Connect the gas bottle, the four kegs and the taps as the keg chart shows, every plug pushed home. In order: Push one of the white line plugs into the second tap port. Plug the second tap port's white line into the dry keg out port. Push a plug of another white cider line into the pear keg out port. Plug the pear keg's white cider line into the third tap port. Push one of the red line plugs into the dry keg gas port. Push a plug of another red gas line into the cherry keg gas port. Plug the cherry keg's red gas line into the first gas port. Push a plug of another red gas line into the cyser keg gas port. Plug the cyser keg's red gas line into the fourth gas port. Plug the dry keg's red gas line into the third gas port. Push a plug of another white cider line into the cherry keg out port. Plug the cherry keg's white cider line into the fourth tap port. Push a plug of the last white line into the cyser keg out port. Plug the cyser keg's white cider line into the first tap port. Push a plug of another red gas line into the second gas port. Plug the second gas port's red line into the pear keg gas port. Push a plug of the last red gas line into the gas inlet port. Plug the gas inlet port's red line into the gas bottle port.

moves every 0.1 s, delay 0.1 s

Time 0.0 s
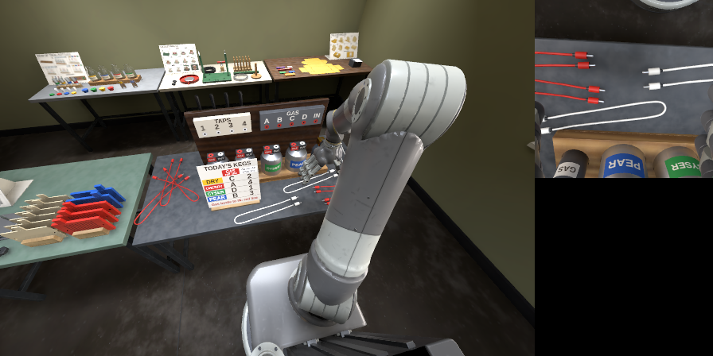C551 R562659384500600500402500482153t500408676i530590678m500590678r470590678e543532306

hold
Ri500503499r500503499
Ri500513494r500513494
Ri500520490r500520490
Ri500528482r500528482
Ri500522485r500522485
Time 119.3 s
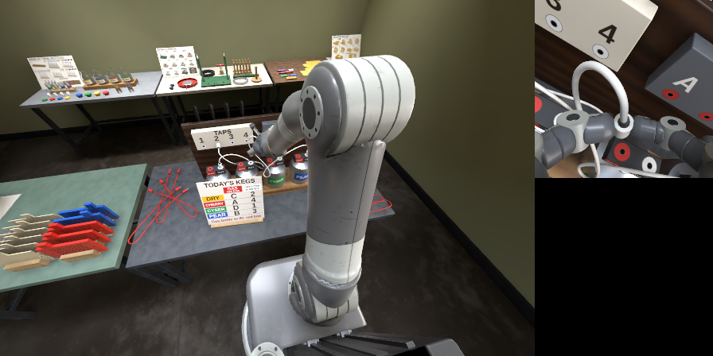C551 R490642418479562575577464552011t500481658i530595676m500515660r470595676e524529299

R487492494510479490500
R489491495510479490500e505499498
R491490496511480490500e504499499
R491490497512480490500
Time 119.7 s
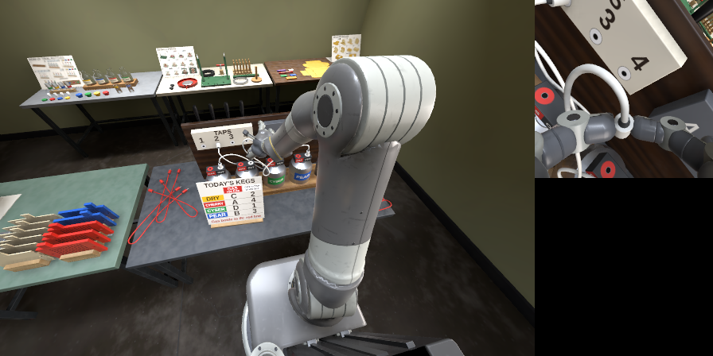C551 R484638416464555575550443565011t500481658i530595676m500515660r470595676e527529298

R493490499513480490500
R492491499513480491500
R491493500514481492500
R490495500515481492500
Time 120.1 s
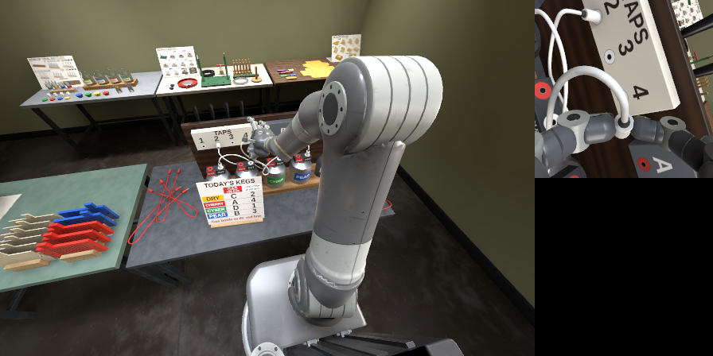C551 R479634415448547571516423562011t500481658i530595676m500515660r470595676e530529300

R488498501515481493500
R485503502516482494500
R482508503517482494500
R479513504518483494500
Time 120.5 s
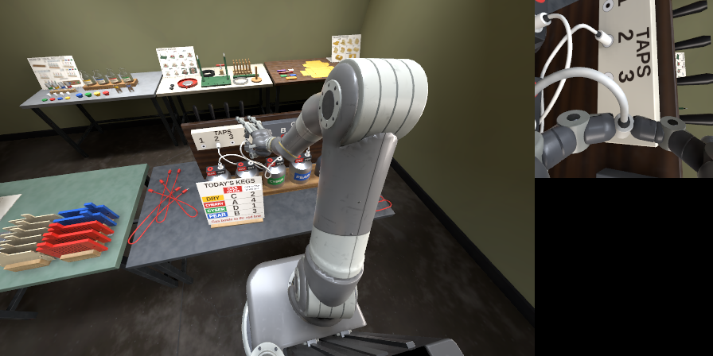C551 R473633415434537565491410542011t500481658i530595676m500515660r470595676e531533309

R476519504519484495500
R473525505519484496500
R474528506518486497500
R479529507517489497500
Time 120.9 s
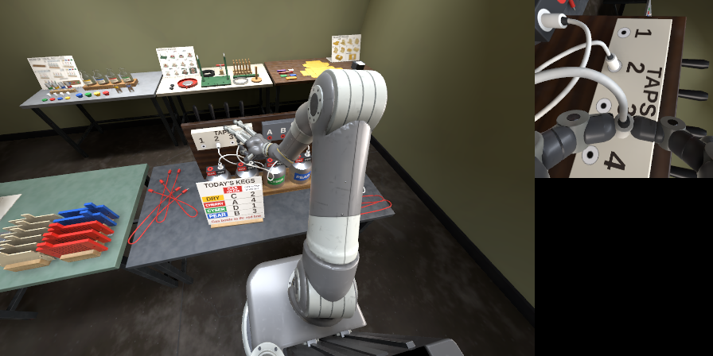C551 R463641417422528557477404515011t500481658i530595676m500515660r470595676e530541322

R485525505514492498500
R491519504509494499500
R496512503505497499500
R499508502
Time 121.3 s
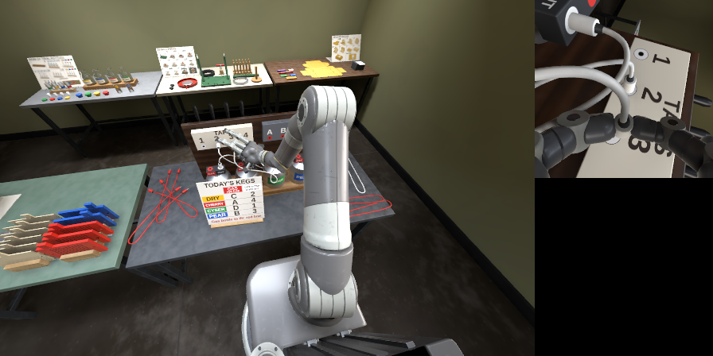C551 R456652419416519550473404491011t500481658i530595676m500515660r470595676e529553336

R499504501
Rt500513493i500499501m500480489r500499500
Rt500509495i500497501m500485492r500497501
Rt500507496m500488494
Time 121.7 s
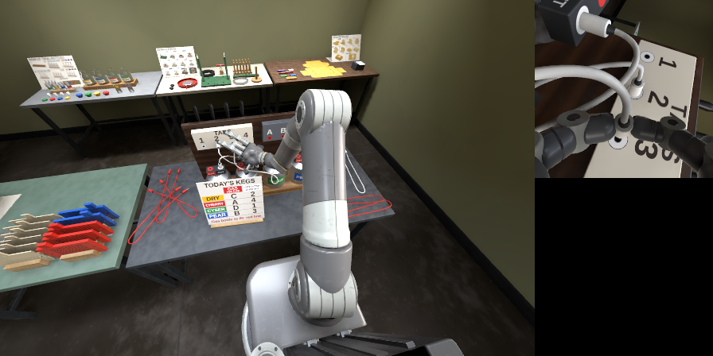C551 R456654420416519550472405489011t500481658i530594676m500515660r470594676e529555338

Ri500499500r500499500
Rr500501500
R500500505500500502500
R498500511500500503500
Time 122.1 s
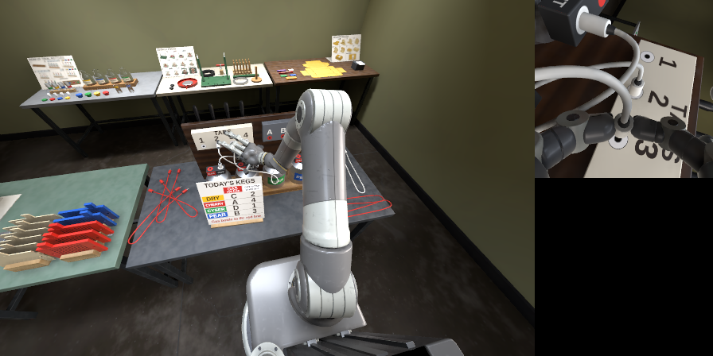C551 R456654420416519550472405489012t500481658i530592677m500516660r470593677e529556339

R498501515499500503500i500502499r500501500
R497500515499500503500
R498500511
R499499507
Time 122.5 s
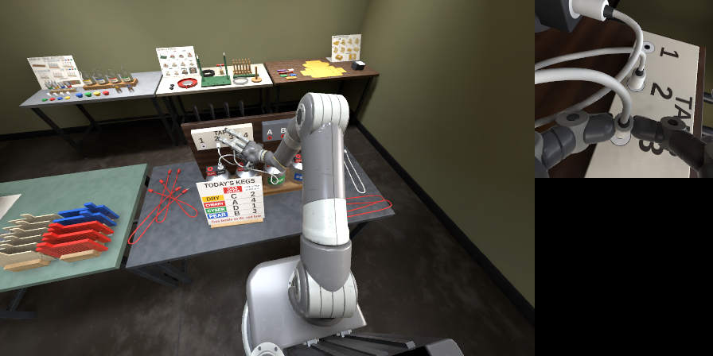C551 R455654426415515550477403490012t500481658i530594676m500516660r470595677e530560342

R499499506
R499500505
R499501505
R499500506
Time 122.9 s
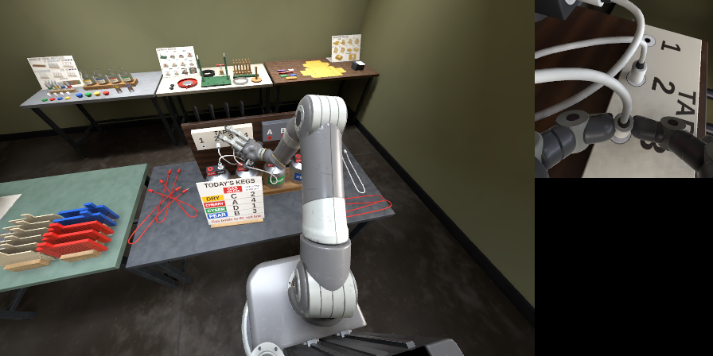C551 R454654429415515550477403490012t500481658i530594676m500516660r470595677e530561342

R499499506t500508496
R499500506t500510495m500485492
R499500505t500511494m500483490
Rt500513493m500481489e495500500
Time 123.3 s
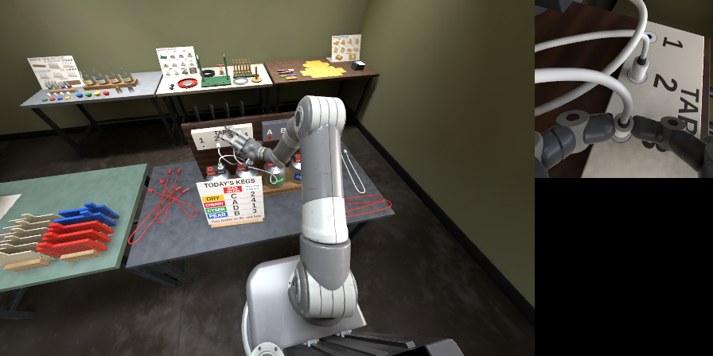C551 R454654431415515550477403490011t500481658i530594676m500515660r470595676e529562343

Rt500514493m500479488r500499500
Rt500515491m500477486
hold
R499499504
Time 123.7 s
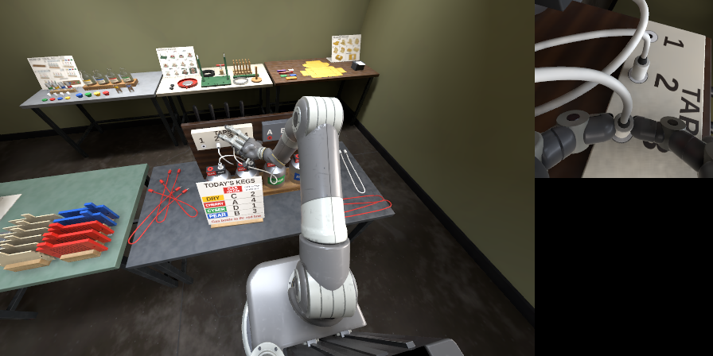C551 R454654431415515550477403490011t500481658i530594676m500515660r470595676e528562343

R499499506t500515492
R499499507
R498499509
R498499510
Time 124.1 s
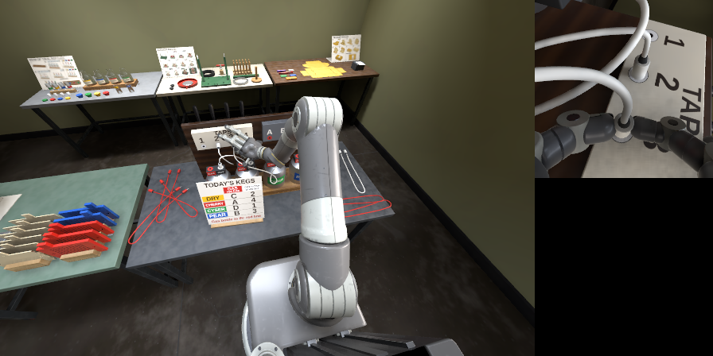C551 R454654432415516550477403490011t500481658i530594676m500515659r470596676e528562344

R498499510
R499499508
R499499508
R499499505
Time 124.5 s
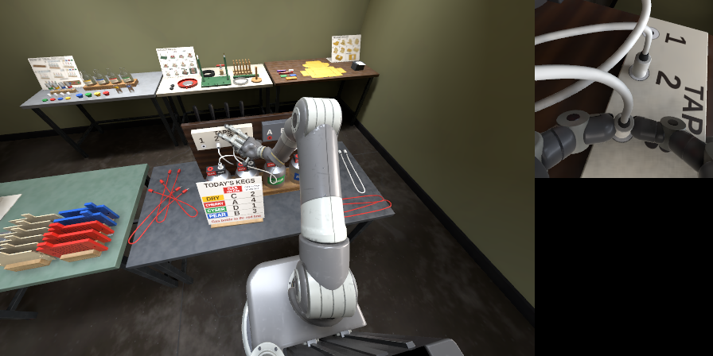C551 R453654433415516550477403490011t500481657i530594676m500515659r470596675e528563344

R500499501
R500499500
hold
hold
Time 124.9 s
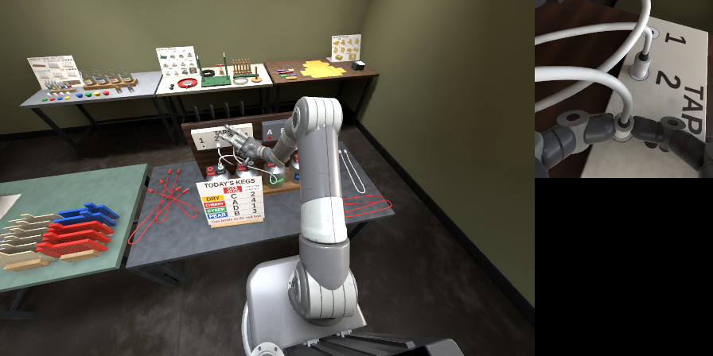C551 R453654432415516550477403490011t500481658i530594676m500515659r470596676e528562343

R501500499t500509495m500485492r500499500
R501500498t500502499m500497499r500499500
R501500498t500499500m500501500r500501500
R501500497t500497500m500502500
R501500497t500496499m500503499
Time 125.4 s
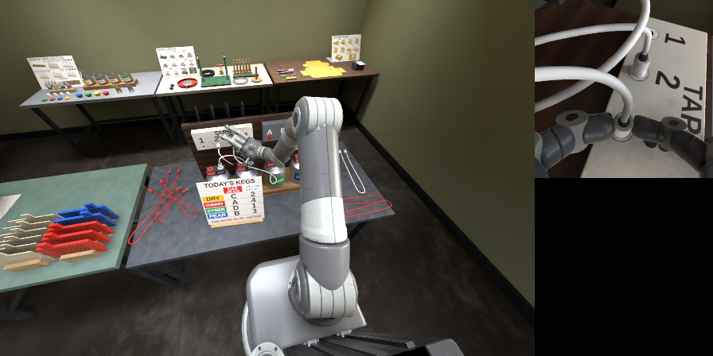C551 R454654432415515550477403490014t500480658i530594676m500517660r470597675e528562343

R501499497t500494499i500506498m500506499r500504498
R503497498t500494500i500515492m500507500r500516491
R505496498t500496500i500517491r500517490
R508494494i500516490r500516490
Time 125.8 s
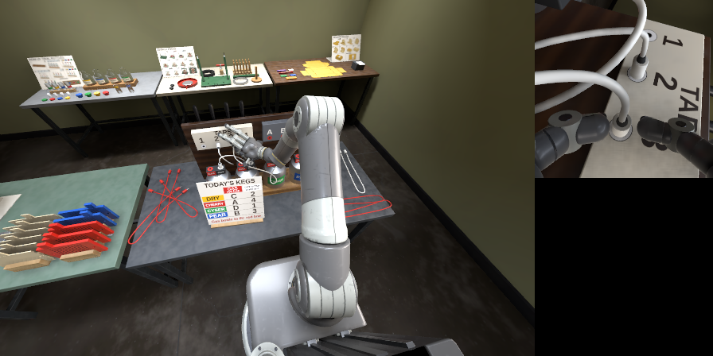C551 R454653431415515550477403490026t500474658i530603672m500523660r470606671e529561343

R511492490i500514490m500501500r500513490
R513491487i500513490r500510492
R514490486r500507494
R516489483r500504496
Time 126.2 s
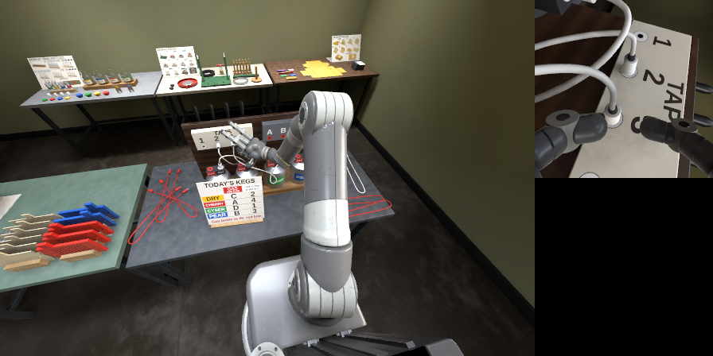C551 R459650426415515550477403490029t500473657i530621660m500525660r470621660e531557340

R519486480i500502498
R525481475
R527474475i500501499r500501499
R516462488
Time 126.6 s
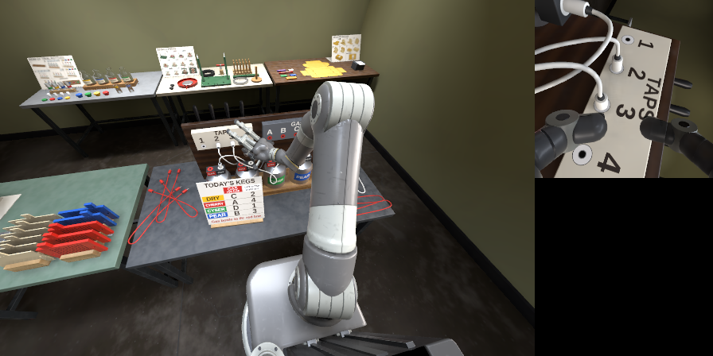C551 R469643416415516551476403490029t500473658i530624657m500525660r470624657e535549332

R503451502
R495447508
R493446507
R493449504
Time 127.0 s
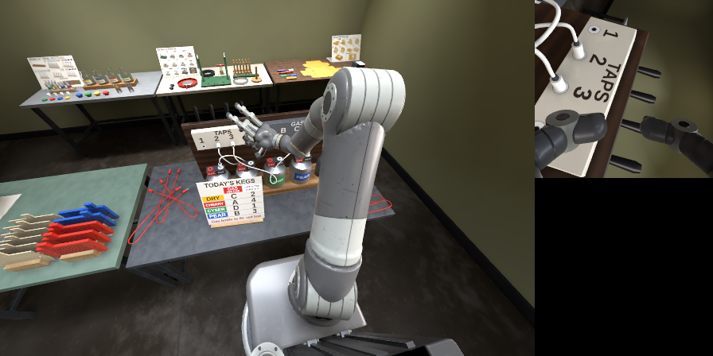C551 R470619417415516550477403490029t500473658i530625657m500525660r470624657e535536314

R493456501
R497467498
R502478496
R504488497
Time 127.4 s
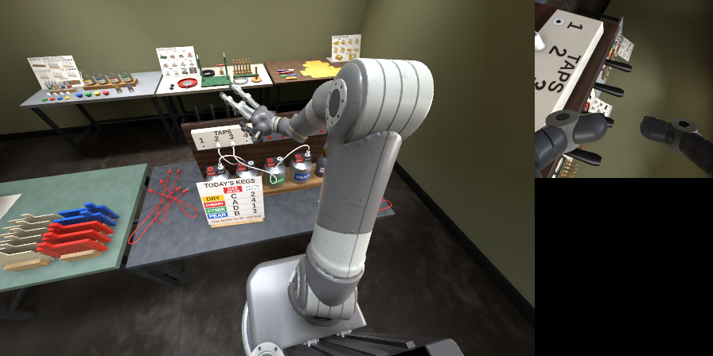C551 R469603416415516550476403490029t500473658i530625657m500525660r470624657e534531304

hold
hold
hold
hold
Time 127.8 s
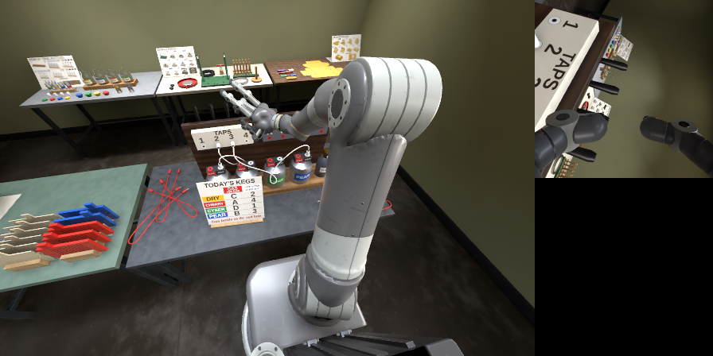C551 R469602416415516550477403490029t500473658i530625657m500525660r470624657e534531303

B499500506
B498500516
B497500528
R498500499 B496500539
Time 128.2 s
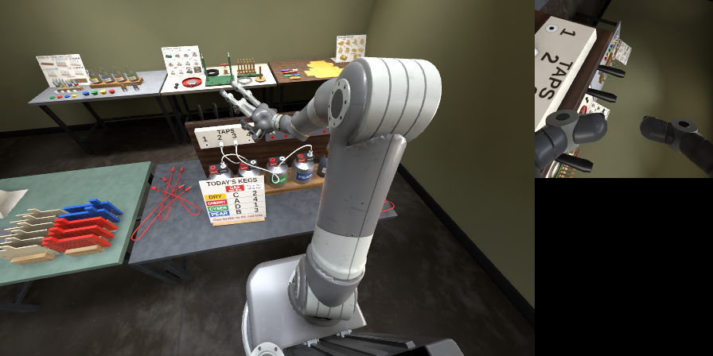C551 R469603416415515550477403490029t500473658i530625657m500525660r470624657e534531304

B495500549
B493500558
R499500499 B492500565
R499499499 B492499571
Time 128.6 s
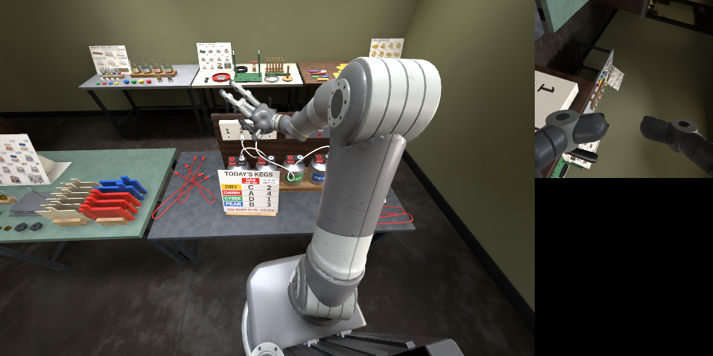C551 R469603415415515550477403490029t500473658i530625657m500525660r470624657e534531304

B492499575
B492499577
B491499577
B491499576
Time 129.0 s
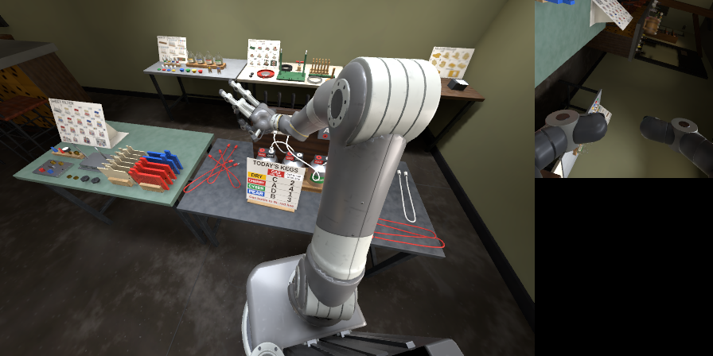C551 R469602416415515550477403490029t500473658i530625657m500525660r470624657e535531304

B492499573
B492499567
B493500561
B494500553
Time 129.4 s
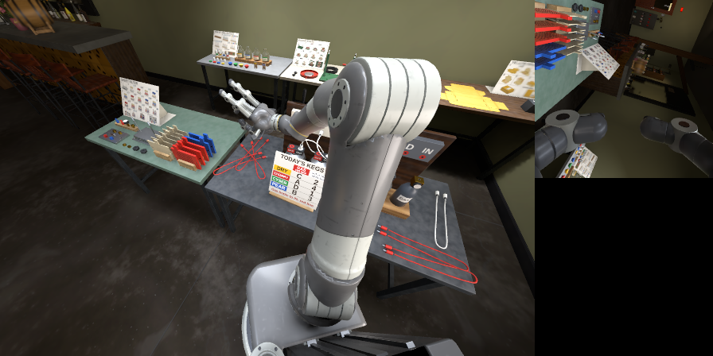C551 R469603415415515550477403490029t500473658i530625657m500525660r470624657e535531304

B495500545
B496500534
R502500500 B497500523
B499500512
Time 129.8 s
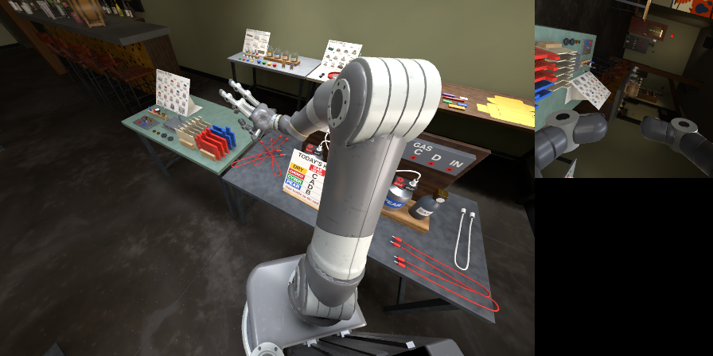C551 R469602416415515550477403490029t500473658i530625657m500525660r470624657e534531304

R502500501 B503500503
B512500499
B524500499
B535500500
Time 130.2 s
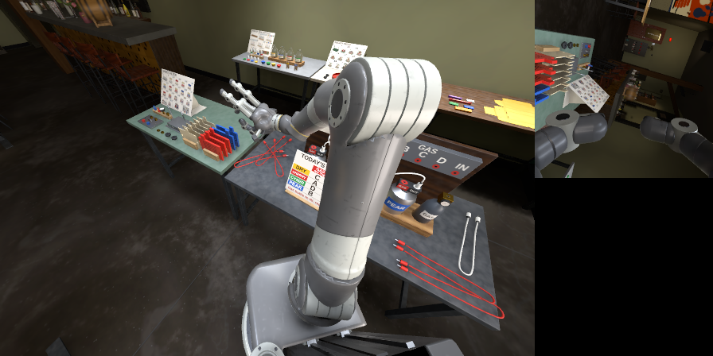C551 R469602416415515550477403490029t500473658i530625657m500525660r470624657e534531303

B545500500
B553500499
B559500499
B562500500
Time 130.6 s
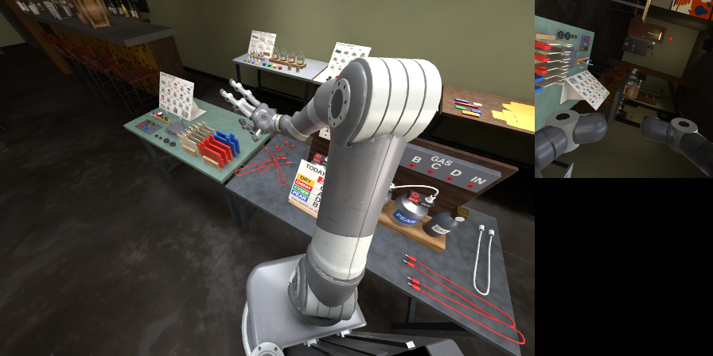C551 R469602416415515550477403490029t500473658i530625657m500525660r470624657e534531301

B564500500
B564500500
B561500500
B555500500
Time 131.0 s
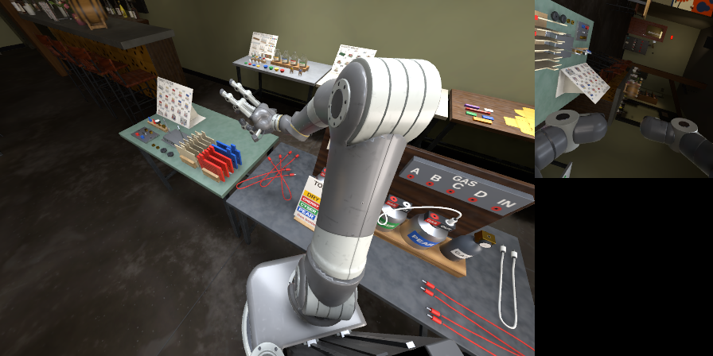C551 R469603416415515550477403490029t500473658i530625657m500525660r470624657e534531300

B547500500
B538500500
B527500500
B516500500
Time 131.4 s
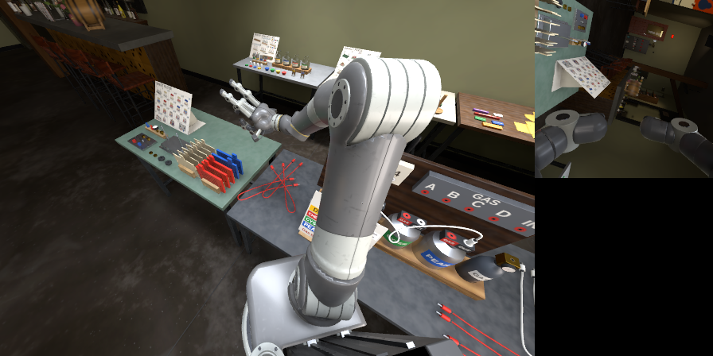C551 R469603416415516550477403490029t500473658i530625657m500525660r470624657e534531303

hold
hold
hold
hold
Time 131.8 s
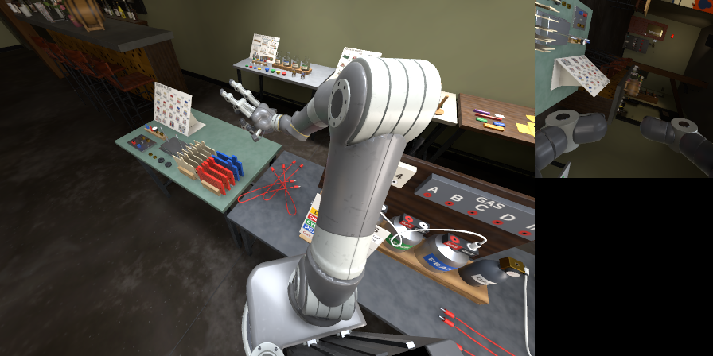C551 R469602416415515550477403490029t500473658i530625657m500525660r470624657e534531304

hold
hold
R506508504503499498500
R512518510507500496500
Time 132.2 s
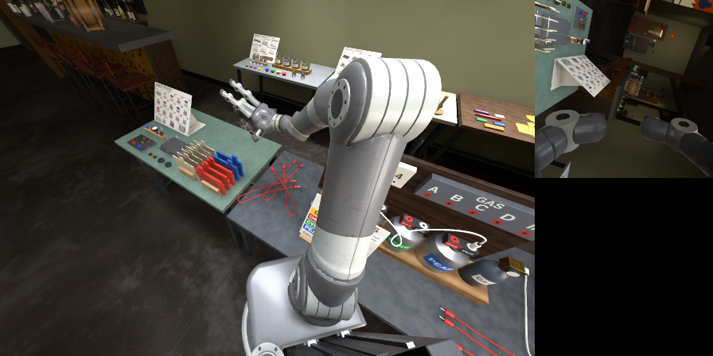C551 R470604417415516550475404488029t500473658i530625657m500525660r470624657e534531305

R517528518511505493500
R520534522514510490500
R521537522513515487500
R522539524511518486500
